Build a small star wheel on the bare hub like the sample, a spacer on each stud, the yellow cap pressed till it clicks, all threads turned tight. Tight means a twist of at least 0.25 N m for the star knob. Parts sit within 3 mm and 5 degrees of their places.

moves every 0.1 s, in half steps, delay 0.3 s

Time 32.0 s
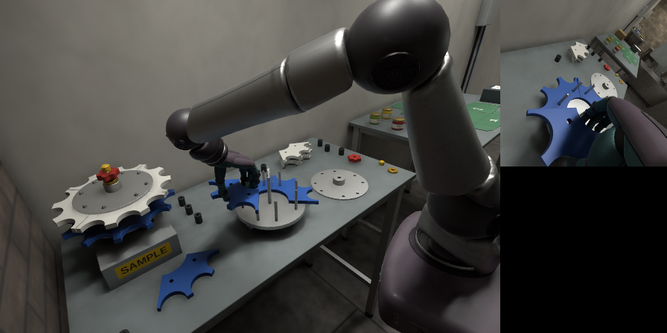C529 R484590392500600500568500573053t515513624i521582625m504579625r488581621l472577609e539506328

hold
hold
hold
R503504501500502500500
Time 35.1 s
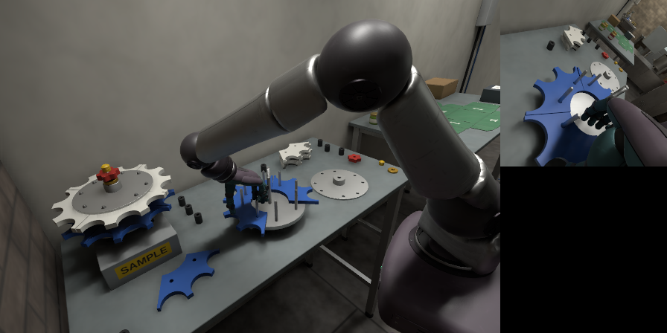C529 R488603396500600499574500567067t515506624i521588625m504587625r488588622l473589609e533511330

R477482474500450500500
R476494472500450500500
R475502471500450500500
R474508469500452500500
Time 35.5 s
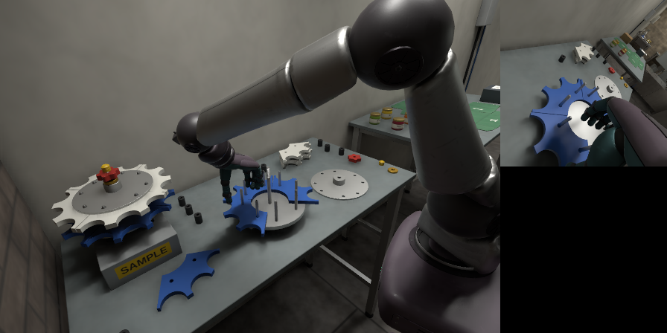C529 R485593393500600499559500581067t515506624i521588625m504587625r488588622l473589609e541505329

R473512467501452502500
R471512468501452502500
R474514469501450502500
R473512467500450500500
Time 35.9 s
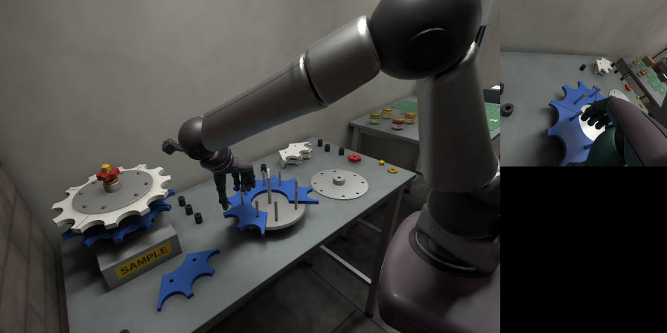C529 R481593388501600499534500594067t515506624i521588625m504587625r488588622l473589609e545502328

R474512469500450500500
R472512470500452500500
R472514470501452502500
R473514467501452502500
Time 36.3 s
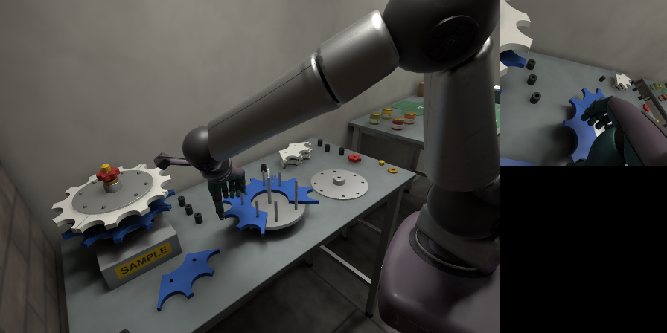C529 R476596383501600500508500600067t515506624i521588625m504587625r488588622l473589609e548500327

R473514467501450502500
R473512467500450500500
R474512469500450500500
R472512470498452501500
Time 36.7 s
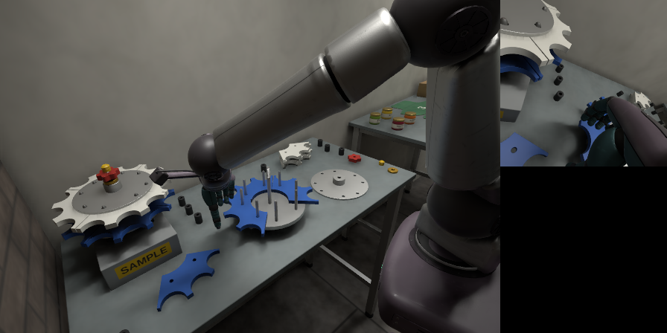C529 R471598378500600500481500598067t515506624i521588625m504587625r488588622l473589609e550499327

R472512470498452501500
R471514468498452501500
R470516466501450502500
R469520464501450502500
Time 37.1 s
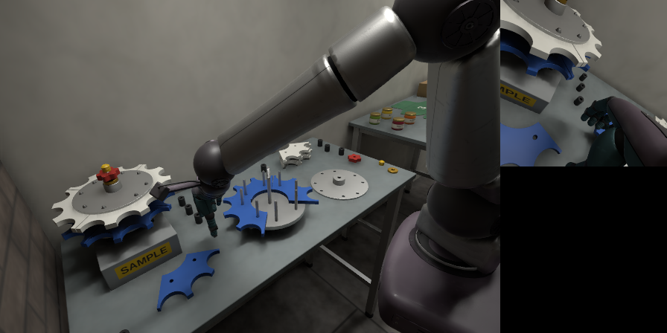C529 R466600373501600500455500589067t515506624i521588625m504587625r488588622l473589609e551498328

R464526460501450502500
R459536454498452501500
R453544448498454501500
R453548448498462501500
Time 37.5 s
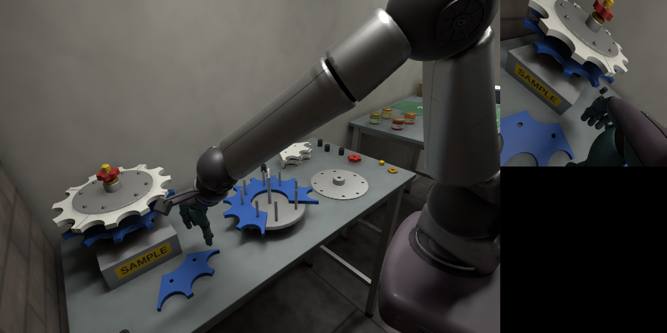C529 R461603367500600500432500574066t515506624i521588625m504587625r488588622l473589609e551498331

R459546454500470500500
R474534469
hold
hold
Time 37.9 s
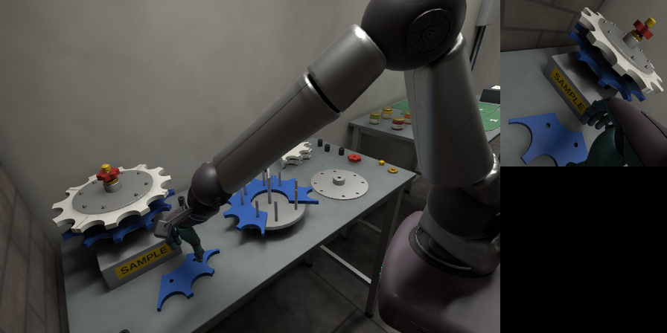C529 R454610359500600500416500555066t515506624i521588625m504587625r488588622l473589609e545501334

hold
hold
R504518503
R505536504
R505552504
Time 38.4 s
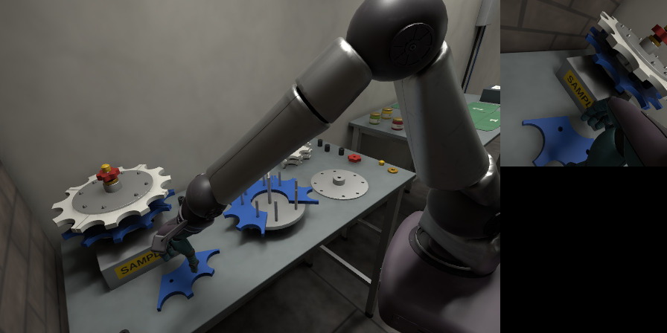C529 R451614356501600500414500550066t515506624i521588625m504587625r488588622l473589609e541503333

R505552504
R504540503499500503500
R505526502t500506500i500494500m500494500r500494500l499497500
R504510500t500502500i500499500m500499500l499496500
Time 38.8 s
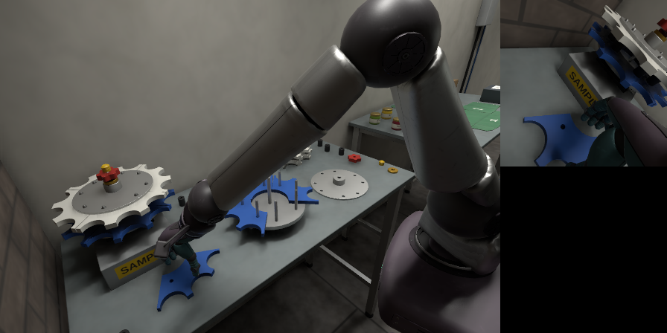C529 R451618357501600500414501550066t515506624i521588625m504587625r488588622l473589609e539505332

Rt500511500i500495500m500497500r500494500l499496499
R503498501500500500500t500504500i500495500m500495500r500495500l500496498
Rt500499500i500495500m500495500r500495500l500496498
Ri500501500m500495500r500500499l500498499
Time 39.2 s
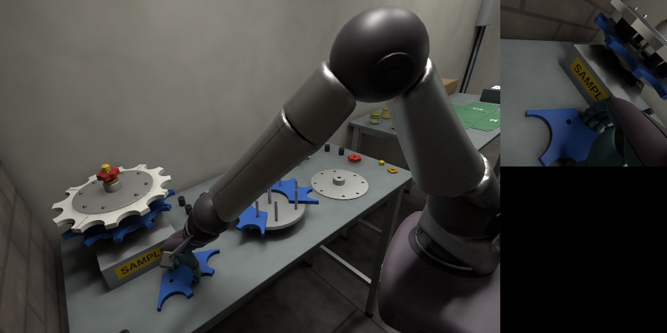C529 R451624357500600500414500550060t515509624i521584625m504584625r488584622l473584611e536508329

Rt500503500i500499500m500500501r500500499
Rt500515499i500495500m500498500r500499500
Rt501524497i500488499m500496499r500497500
Rt501527495i500486498m500494498r500496500
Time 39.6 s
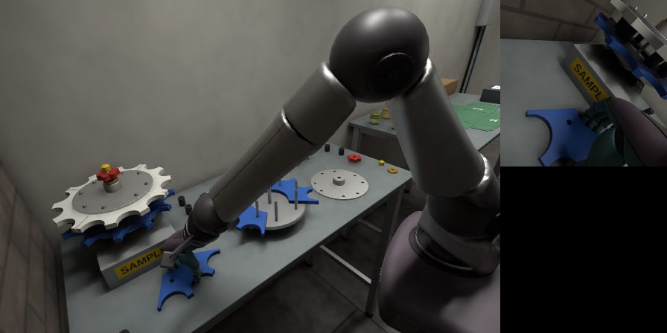C529 R451624357500600500414500550058t515508625i521583625m504579625r488581621l473579609e536508330

Ri500485498m500493498
R503486501t501526495i500483498m500491498l500497500
R503462501r500496500
R516432500500502500500
R537404500500506500500
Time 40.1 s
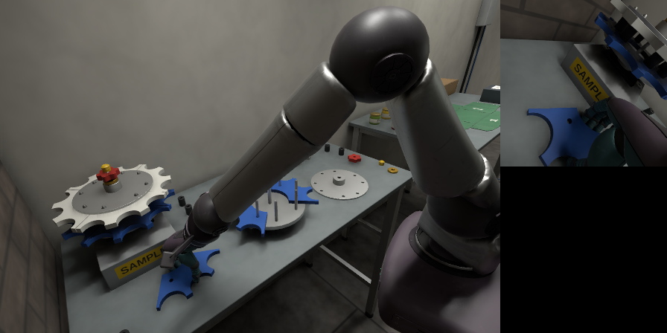C529 R451624357500600500414500550053t516513624i521582625m504579625r488581621l473579609e536508329

R567396502500510500500
R594402501500514500500
R617420505500516500500
R630436508500516500500
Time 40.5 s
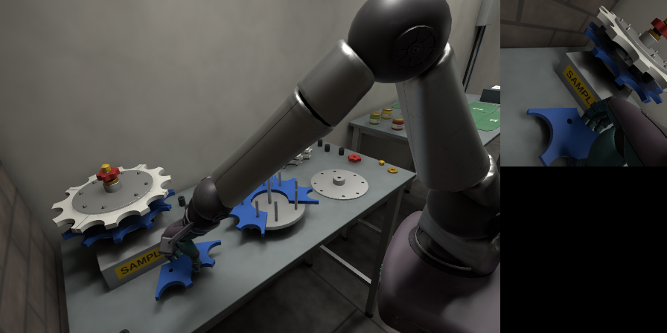C529 R454614357500600500414500552053t516512624i521582625m504579625r488580622l473576609e542503332

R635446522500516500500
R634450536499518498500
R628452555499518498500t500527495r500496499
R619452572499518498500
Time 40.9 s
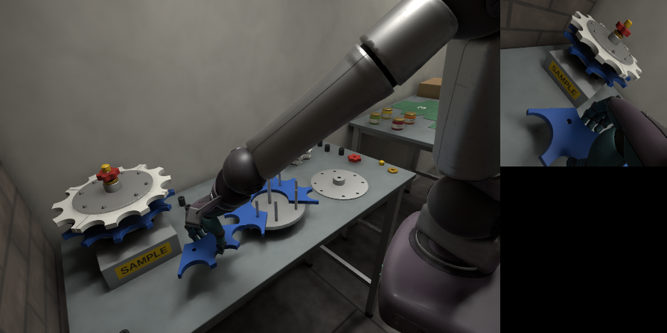C529 R472601358499600500419499559053t516512624i521581625m504579625r488580622l473576609e561493332

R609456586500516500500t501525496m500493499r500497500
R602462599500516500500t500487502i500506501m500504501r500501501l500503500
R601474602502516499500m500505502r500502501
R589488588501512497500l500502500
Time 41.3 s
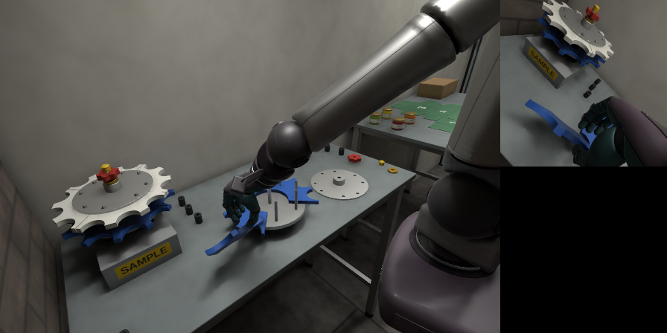C529 R491593367499600500425500566020t515534621i521568624m504571623r488575621l473576609e582488340

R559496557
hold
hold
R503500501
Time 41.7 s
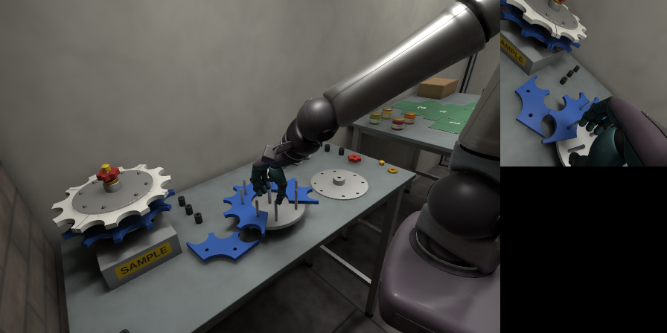C529 R507589382500600500431500572042t515518624i521576625m504576625r488577622l473579609e599488347

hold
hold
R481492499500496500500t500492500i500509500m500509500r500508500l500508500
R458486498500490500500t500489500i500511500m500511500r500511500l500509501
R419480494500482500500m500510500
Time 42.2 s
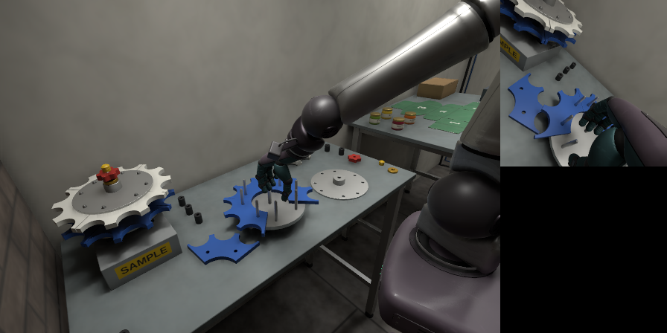C529 R508589384500600500431500572044t515517624i521576625m504576625r488577622l473579609e601488348

R388480491500472500500
R378484489501464502500l500502499
R385486490501458502500i500501500
R411490492501454502500
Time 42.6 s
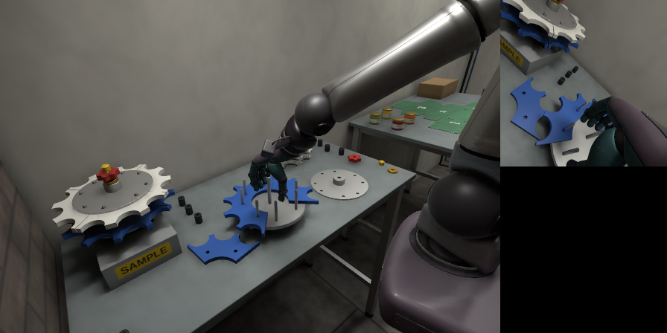C529 R503587383500600500428500569063t515508624i521586625m504586625r488586622l472588609e596488346

R437494493499452503500l500501500
R459498495499450503500l500499501
R473498497499448503500l500499500
R479498495501448502500
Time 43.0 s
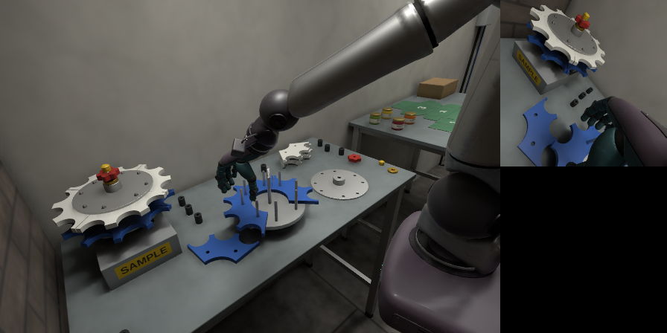C529 R485585381501600500415501553066t515506624i521587625m504587625r488588622l472590609e580488341

R484500495501448502500
R485500494500448500500l500503499
R488500495498448501500
R491500496498448501500
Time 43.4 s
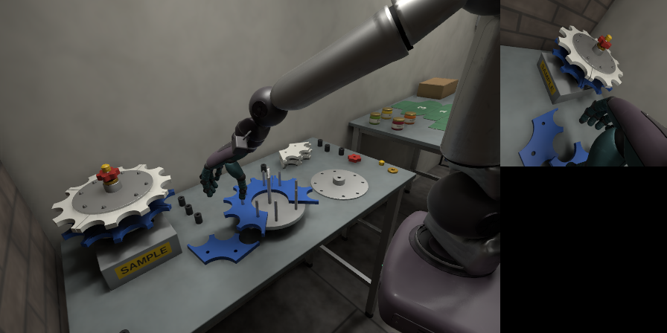C529 R478585381500600500404500528066t515506624i521587625m504587625r488588622l473587610e575489344

R494502497499448503500
R494502497501448502500
R495502496501448502500
R496502497500448500500
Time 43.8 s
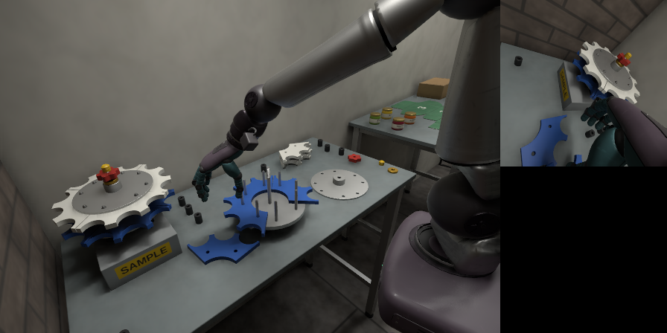C529 R476586380501600500400501499066t515506624i521587625m504587625r488588622l473588610e571490349

R498504496500448500500
R498502496498448501500
R498504496498448501500
R500504496498448501500
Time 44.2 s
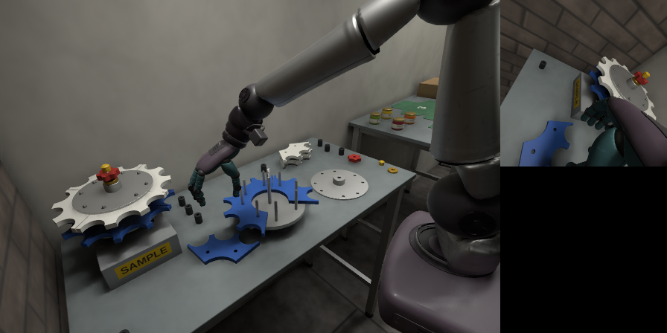C529 R475586379500600500404500471066t515506624i521587625m504587625r488588622l473588610e567491353

R500506496500450500500
R501508497500450500500
R500510496500450500500e459522525
R499514498500448500500
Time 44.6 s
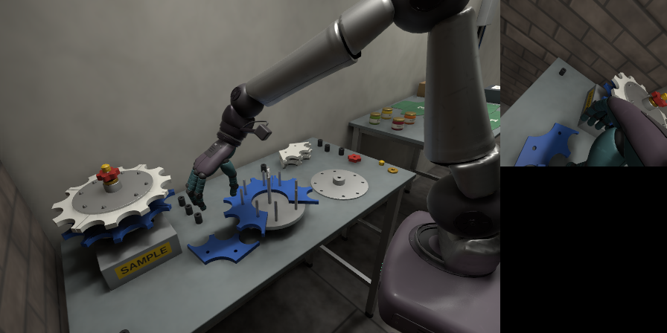C529 R474587378500600500417500445066t515506624i521587625m504587625r488588622l473588610e562493358

R498516496500448500500
R498520496500448500500
R500522496500450500500
R500526496500450500500
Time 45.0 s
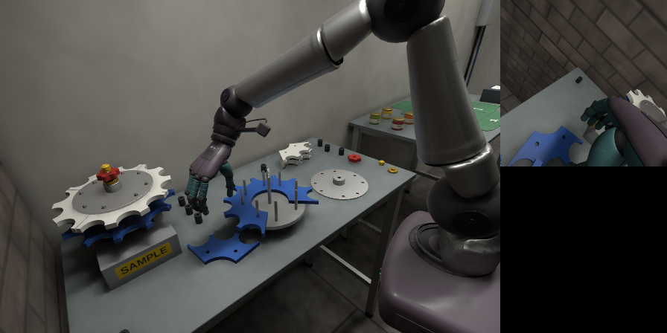C529 R473589378500600500435500424066t515506624i521587625m504587625r488588622l473588610e556496362

R500532496500450500500
R499540494500448500500
R499548494500448500500
R499564494500450500500
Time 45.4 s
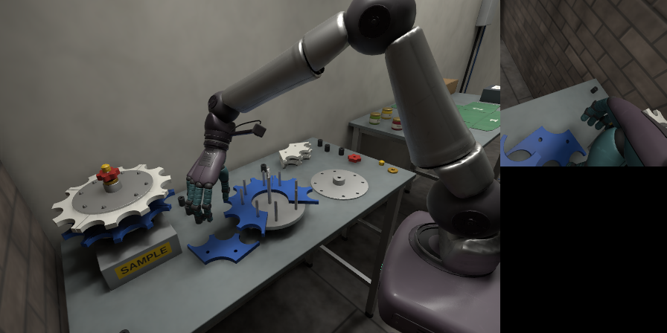C529 R473592377500600500459500409066t515506624i521587625m504587625r488588622l473588610e550501367

R501578493500452500500
R501584493500460500500e445550516
R501578493498468501500e452546513
R502554495
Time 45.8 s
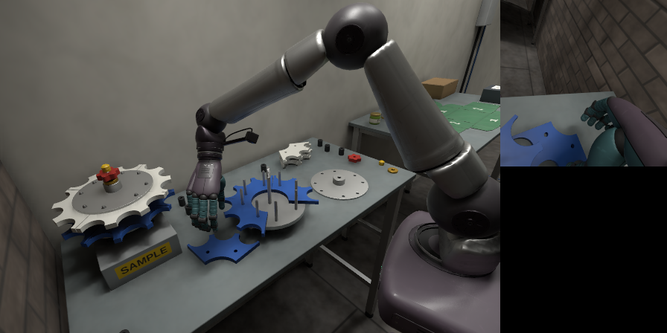C529 R472600376500600500487500401066t515506624i521587625m504587625r488588622l473588610e543507371

R504530498500490500500
hold
hold
hold
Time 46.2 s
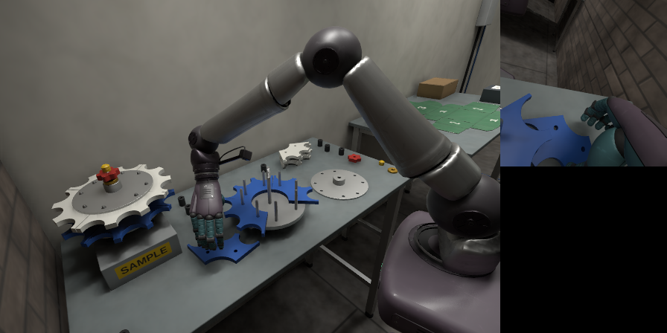C529 R472612375500600500506500400066t515506624i521587625m504587625r488588622l473588610e535514373

hold
R504518500
R506536499
R508552498
R506552499
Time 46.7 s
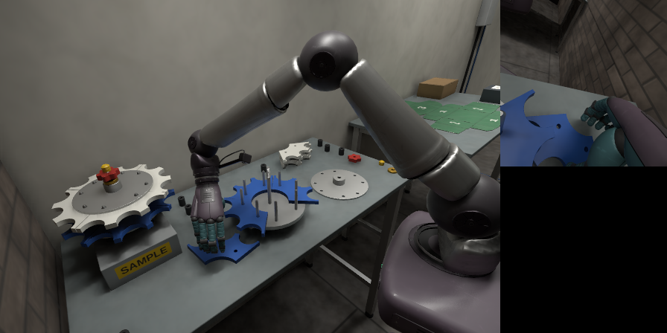C529 R472614375500600500508500400066t515506624i521587625m504587625r488588622l473588610e534515373

R504540500
R503526501t500506500i500494500m500494500r500494500l499498500
Ri500489500m500489500r500489500l499491500
R503502501t500506500i500494500m500493500r500494500
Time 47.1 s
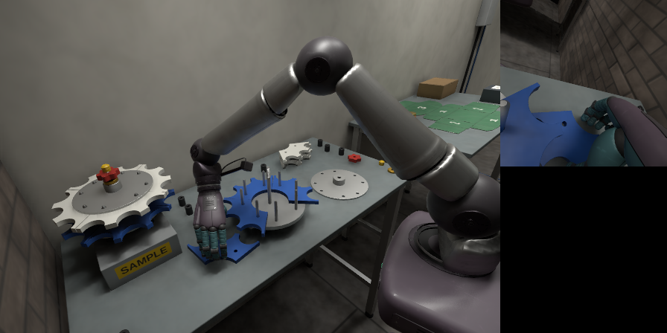C529 R473621375500600500508500400066t515506624i521587625m504587625r488588622l473588610e532517375

Rt500501500i500501500m500495500r500499500
Rt500506500i500498500m500501500r500499500l500498499
Rt501516499i500492499m500498499
Rt501525497i500486499m500495499r500497499
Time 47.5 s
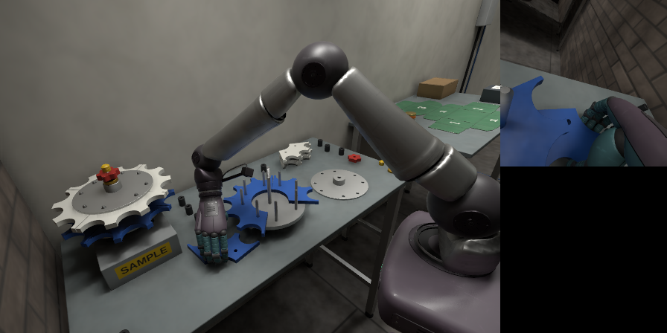C529 R473624375500600500508500400056t515509624i521581625m504579625r488581622l473579610e531519376

Rt501527496i500485498m500494499r500496499
Rt501527495i500483498m500493499l500499500
hold
Rm500493499
R502490495
R500474484
R495456466498502501500
R492444448
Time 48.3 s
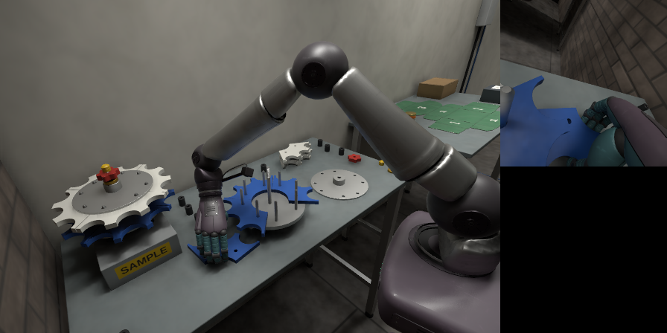C529 R473624375500600500508500400053t516512624i521581625m504579625r488581621l472576609e531519376

R493428447500510500500
R497408461500520500500
R506400481500534500500e553440464
R514408492500544500500
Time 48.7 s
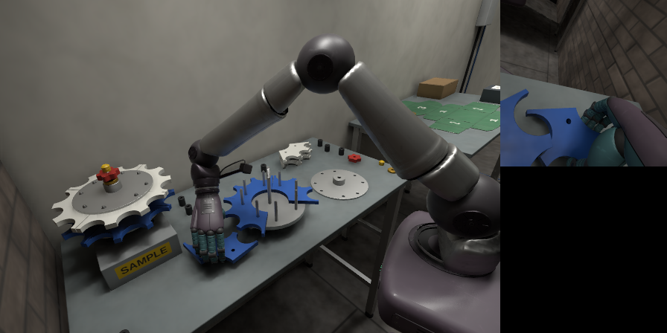C529 R472618369500600500507500400053t516512624i521581625m504579625r488581621l472576609e533516373

R519428497500548500500
R520448496500550500500
R521464497500552500500t500526496i500484498
R523474496500552500500
